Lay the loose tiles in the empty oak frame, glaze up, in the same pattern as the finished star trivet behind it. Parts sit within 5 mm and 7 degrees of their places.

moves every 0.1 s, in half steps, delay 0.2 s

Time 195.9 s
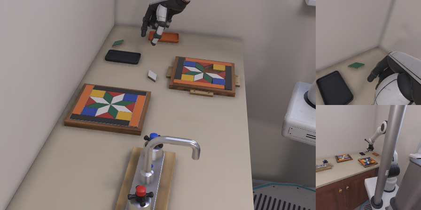C533 R498672646467591475456508589048t521518677i521614678m509561605r486557593l469555584e621572592

R421518540492482515500
R427524535490484513500
R441528526492486512500
R463530518495490509500
R482526510
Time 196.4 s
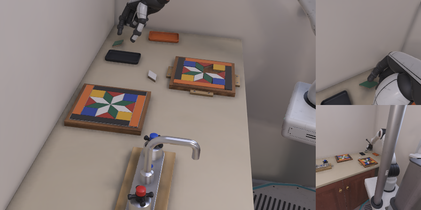C533 R477676656464585462439509579048t521518677i521614678m509561605r486557593l469555584e606589606

hold
hold
hold
R502500499
hold
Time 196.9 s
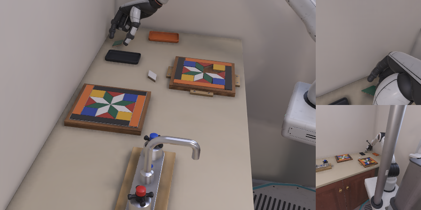C533 R473680657462583460436508577048t521518677i521614678m509561605r486557593l469555584e604592608

R502500499
R502508499
R502518499
R502520499
R502514499
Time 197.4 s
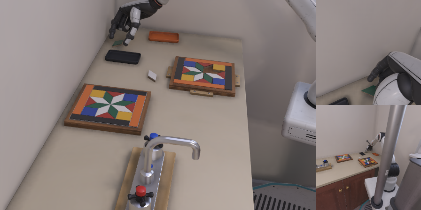C533 R473682657462583460437508577048t521518677i521614678m509561605r486557593l469555584e603593608

R509508498
R517502496
R527498495
R536496493
R542498494
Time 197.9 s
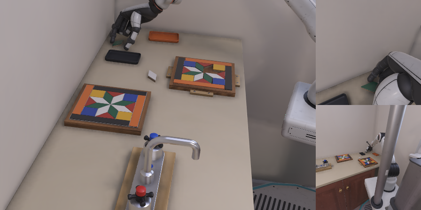C533 R476685657462583460437508577048t521518677i521614678m509561605r486557593l469555584e604591608

R540498492
R527496495
R512492498
R504484499
R502472499t500502499i500498499
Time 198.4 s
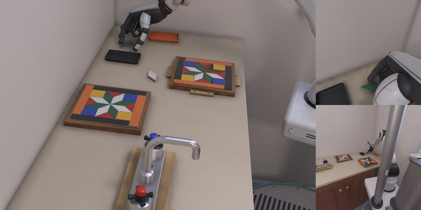C533 R483685655462583460437508577048t521518677i521614678m509561605r486557593l469555584e609586606

R500472500503500497500t501505495i500493489
R498480501506500492500t501510486i502488479
R497490503511502488500t502511479i502489481
R497494505516502484500t500505487i502490489
R494496505518502485500t500502491i501491497
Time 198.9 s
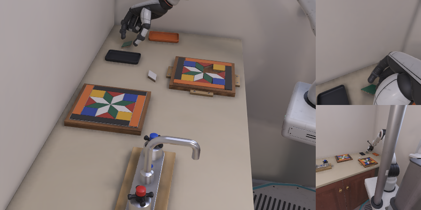C533 R483680656465586462437508577033t522527668i522603662m509561605r486557593l469555584e609585604

R494500505518504485500t501506497i501496500
R494502505517504483500t500501499i500499499
R494502505517502483500t501508497i501493497m500500498r500500498l501500498
R494502505517502483500t500500499i500498500m500501500r500500501l501500500
R495504504519502482500t501502499m500500501
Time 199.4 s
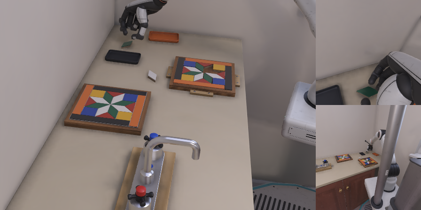C533 R482680658477595477441505580022t523534656i524595656m509561605r486557593l469555584e605587601

R494506505520502483500t501500500i500501501r500500501l500500501
R494508505518502485500t501510498i501491497m500500498r500500497l500501498
R495510504516502484500t500504500i500500501m500501500r500499500l500500501
R494510502514500486500t500502501i499502501r500500501l500500501
R497512503512500490500i499505502m500500502
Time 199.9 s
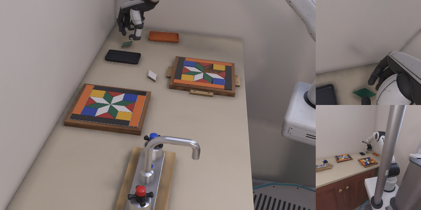C533 R481683661492599493443501582012t524541653i525588655m509562604r486557592l470556583e599592599

R500514503508500494500
R502510499
R502502499502500499500
hold
hold
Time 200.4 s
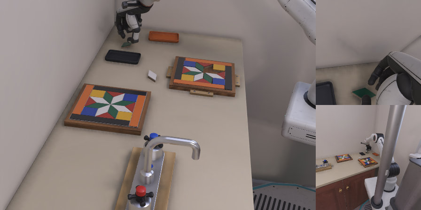C533 R480686662499600500443500582015t524541655i524592657m509562606r486557594l470556585e596595598

R501512502
R500524503
R500526503
R501514502
R503504500
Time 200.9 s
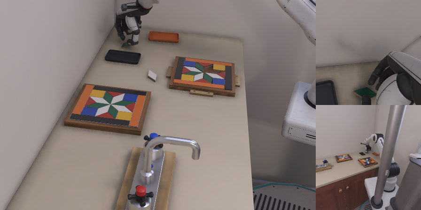C533 R480689662500600500443500582015t524541655i524592657m509562606r486557594l470556585e595597599

hold
hold
Rt500505500i500497500
Rt500507500i500495500
Ri501495500
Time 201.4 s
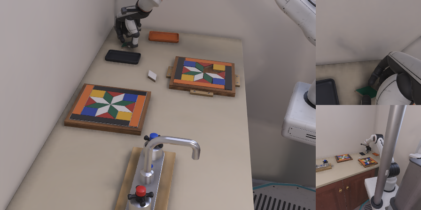C533 R480691662499600500443499582012t524543655i524591657m509562606r486557594l470556585e595597599

Rt500499499i500499499
Rt501502498i501496498m500500498r500500498l501500498
Rt501506496i501493496m500499495r500500496l501500496
Rt501509496i501491496r500500496
R502490499m500500495r500500496l501501496
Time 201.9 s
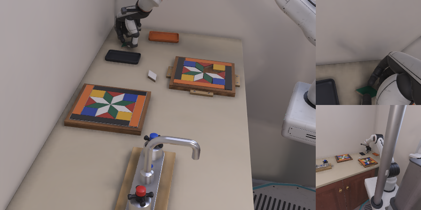C533 R480691662499600500443499582011t524544655i525589657m509561603r486557592l470556583e595597599

R504480499500502500500m500500495r500500496l501501496
R512464493500504500500r500500496
R526454484500506500500m500500496r500501496l500501497
R550452469500512500500m500500496r499501496l500501497
R571460454500518500500
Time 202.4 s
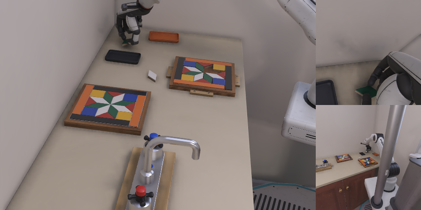C533 R483683660499600500447499585010t524544655i525589656m509561596r486558585l470557577e597593597

R580472446500520500500m500500496r499501496l500501497
R584480445499522498500
R587488445497522497500m500501497l500501497
R587490443499522496500m500502498r500502498l500501498
R587494445499522496500
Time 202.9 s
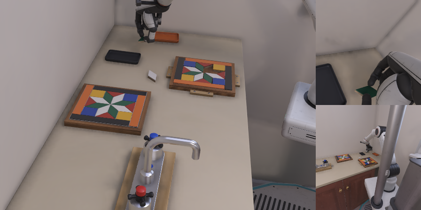C533 R503677647497600500462499593010t524544655i525589656m509561591r486558581l469559573e613576587

R586496444499522496500
R586498444499522496500
R586498444497522497500
R587500445497522497500
R587502445499522496500
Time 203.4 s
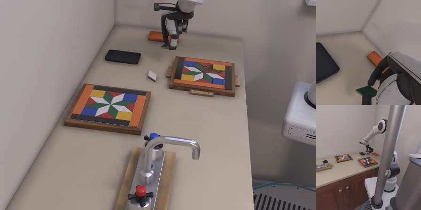C533 R526677631498600501482499598011t524544655i525589656m509563589r486560580l469559572e628566579

R587504443499522496500
R587506443497522497500
R587508445497522497500
R586512447497522497500
R577516451497520497500
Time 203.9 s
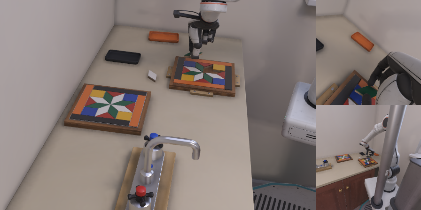C533 R548678616498600501502499600011t524544655i525589656m509563589r486560580l469559572e642561573

R565520459497516497500
R544524471499512496500
R527524483
R512516493499504498500
hold
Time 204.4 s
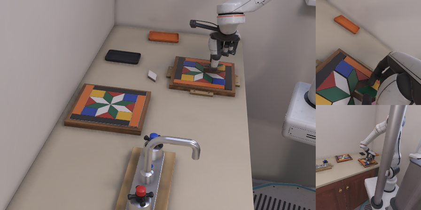C533 R563684606499600501515499599011t524544655i525589656m509563589r486560580l469559572e648560571

R501500502499500498500
hold
R500500500
R500504500
R502508499
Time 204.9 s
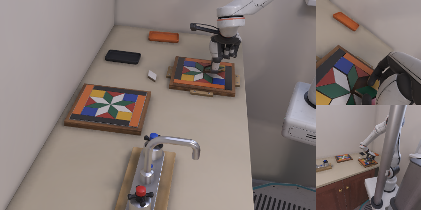C533 R563685606499600500516500599011t524544655i525589656m509563589r486560580l469559572e647560571

R502510499
R502508499
R503506500
R504504499500498500500t501507497i501493497m500501500r500501499
R504500499t500502499i500498499m500501500r500501500
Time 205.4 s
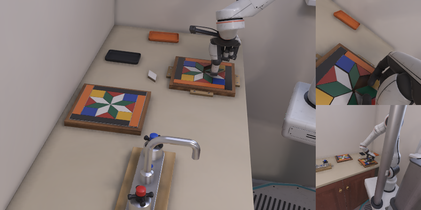C533 R563687606499600500516500599011t524544655i525589656m509563589r486560580l469559572e646560571

Rt500499500i500501500m500499500r500499500
Rt500498500m500499500r500499500
Rt500497500i500503500
Rt500498500m500499505r500499503l501498503
Rm500499508r500499505l500498505
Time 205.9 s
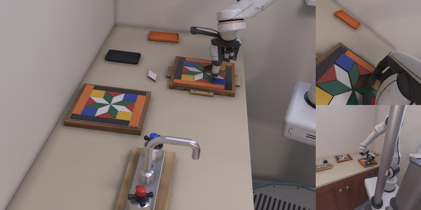C533 R564687606499600500515500599013t524542655i525591656m509563589r486559580l469559572e646560571

Rm500498510r500498511l501497508
Rm500500509l501498507
Rm500500507l500500504
Rm500501505r500500503l500500502
Rr500500503l500500503
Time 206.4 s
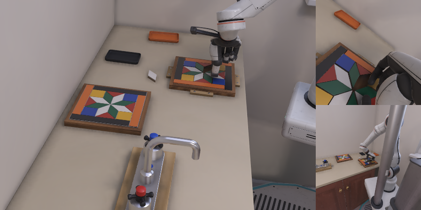C533 R564687606499600500515500599015t524541654i525592656m509561602r486557591l469556581e646560571

hold
Rl501500502
R501490502l501500501
R500480500
R485466497500506500500
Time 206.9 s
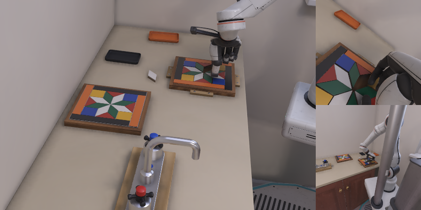C533 R564686606499600500515500599015t524541654i525593657m509562605r486557594l470556584e646560571

R462460495500514500500
R431466492500524500500
R409476490500534500500
R399486488499538498500
R396494488500538500500
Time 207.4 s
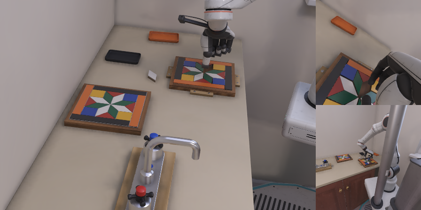C533 R551678604499600501532500595015t524541654i525593657m509562605r486557594l470556584e635563571

R399500488500538500500
R400504487498538501500
R404510489500534503500
R411516491500532503500
R420524491500530503500
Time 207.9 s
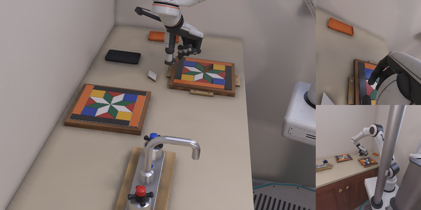C533 R523677601500600501563499578015t524541654i525593657m509562605r486557594l470556584e604581571

R428536492498526504500
R449542495498518504500
R473542499500510503500
R490526501500504503500
R498510501
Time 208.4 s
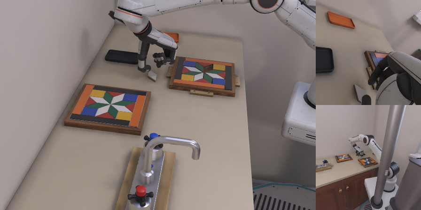C533 R507687599500600501578499563015t524541654i525593657m509562605r486557594l470556584e586602571

hold
hold
R501500502
R501510502
R503516500
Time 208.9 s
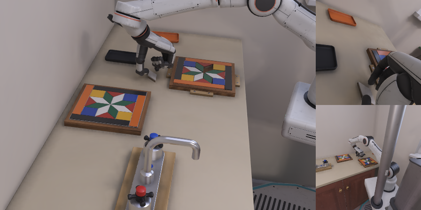C533 R506688599499600500578501563015t524541654i525593657m509562605r486557594l470556584e585603572

R503512500
R503502500
hold
Rt500503500i500497500
Rt500505500i500495500
hold
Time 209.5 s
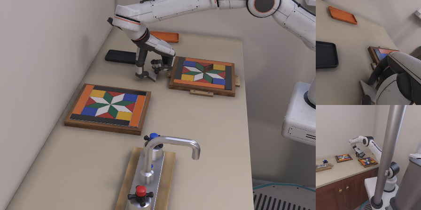C533 R506691599499600500578500563014t524541654i525592657m509562605r486557594l470556584e585604572

Rt500503500i500495500
Rt501501499i501497499r500500499
Rt501504498i501494497m500500496r500500496l500500497
Rt501508496i502491495l501500496
R503490503i501492496m500500495r500500496
R504480502t501510496i502491496m500500495r500500496l501501496
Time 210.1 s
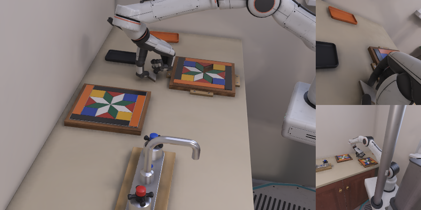C533 R506691599499600500578501563011t525543655i525589657m509562602r486557591l470556582e585604572

R511462504500504500500r499500496
R524450506500510500500m500500496r499500496l501501497
R548450514500520500500i501491496m500500496r500501496l500501497
R571458519500530500500
R580470521499536498500m500500496r500501496l500501497
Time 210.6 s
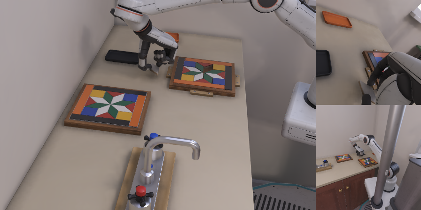C533 R513680601498600501584501554011t525543655i525589657m509562594r486557584l470557576e589597573

R580480521499536498500m500501496r499501497l500501497
R580490521500536497500
R583494522500538497500m500502498r499502498l500501498
R585498523499538498500
R583502522497536497500
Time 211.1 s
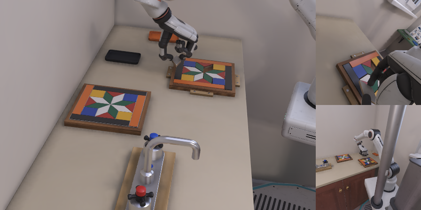C533 R532677606498600501597502526012t525543655i525589657m509563590r486559581l469559573e601584578

R583506522499536496500m500500499r500502499
R580510521500536497500
R571514519499532498500
R563520516499528498500
R546526511499520498500
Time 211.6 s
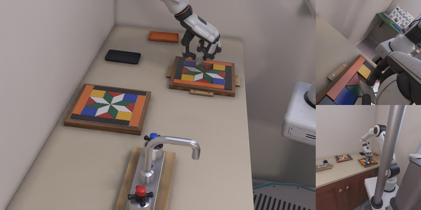C533 R553679611498600501600502494012t525543655i525589657m509564589r486561579l469559572e613575583

R526526507499510498500
R511516504
R504504502
R503498500500502500500
hold
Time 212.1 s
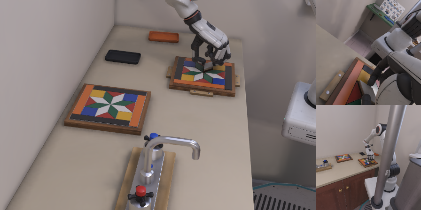C533 R559684613499600500599501484012t525543655i525589657m509564589r486561579l469559572e614574585

R503498500500500500500
hold
R502502499503500500500
R503508497504500502500
R503510497
R503508500
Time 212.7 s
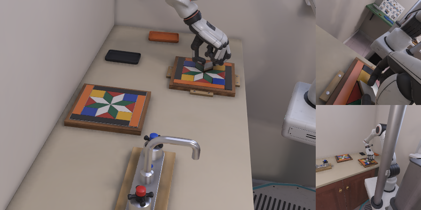C533 R559686613499600502599502483012t525543655i525589657m509564589r486561579l469559572e614574585

R503504503500498500500
R505502503500496500500t500508497i501493497
R505500503t500503499i500498499
R504498502t500499500i500501500
Rt500498500
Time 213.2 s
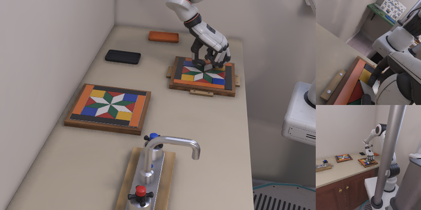C533 R560687613499600502599502485012t524543655i525589657m509564589r486561579l469559572e614574585

Rt500497500i500502500
Rt500498500i500503500m500499505r500498503l501498503
Rm500499508r500499505l500498505
Rm500499508r500496507l501496506
Rm499500509r500498508l501498507
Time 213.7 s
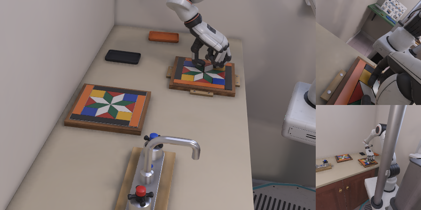C533 R560687613499600502599502485015t524541655i525591657m509563591r486560581l469558574e614574585

Rm499500508r500500506l501500505
Rm500499507r500501505l501500505
Rm500500503r500500503
Rm500500502l500500502
Rm500500501r500499502l500500501
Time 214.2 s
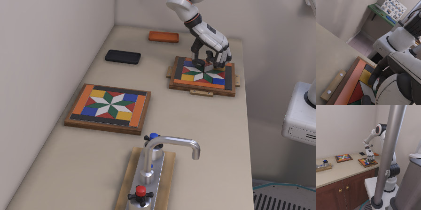C533 R560687613499600502599502485015t524540655i525592657m509562604r486558591l470556583e614574585

R503490500l500500501
R503478500t499498500i499503500
R505466503t499492500i499508500
R511456509t496488508i497513508
R522448520t496486515i497513514
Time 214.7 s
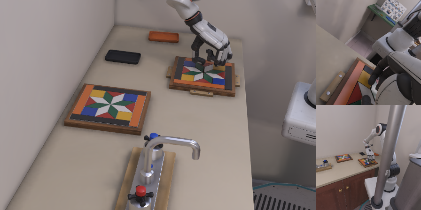C533 R560683613498600502599502485019t524538655i524595657m509562605r486557594l470555585e616573585

R533444530
R538442536499500498500t497496507i499504506
R539444538t499501501i500501502
R541444539t500499501
R541446539500500497500t502499500
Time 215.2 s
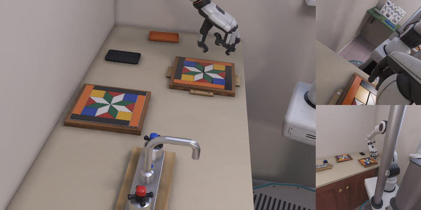C533 R568668621498600501599502485040t519525670i521609671m509562605r486557594l470555585e626568585

R537452535
R531456531500500497500
R524468522
R517478514
R511490507
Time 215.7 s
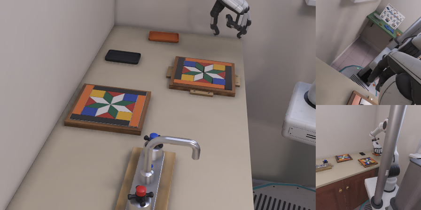C533 R577655630499600501599501485040t521524670i521610672m509562605r486557594l470555585e633565585

R505496503
hold
R500498500500500500500
hold
hold
R503500500
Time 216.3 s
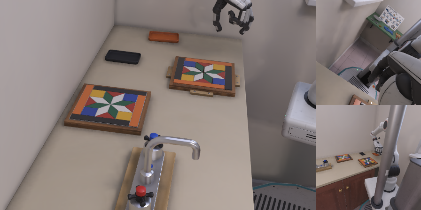C533 R578654631499600501599501485040t521524670i521609672m509562605r486557594l470555585e634565585

hold
hold
hold
hold
hold
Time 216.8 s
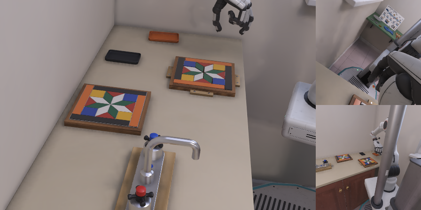C533 R578655631499600501599501485040t521524670i521609672m509562605r486557594l470555585e634565585

hold
hold
hold
hold
hold
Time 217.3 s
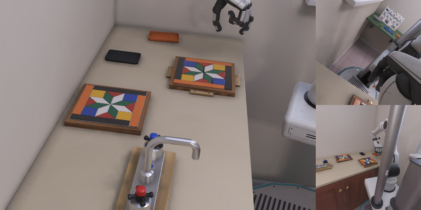C533 R578655631499600501599501485040t521524670i521609672m509562605r486557594l470555585e634565585

done
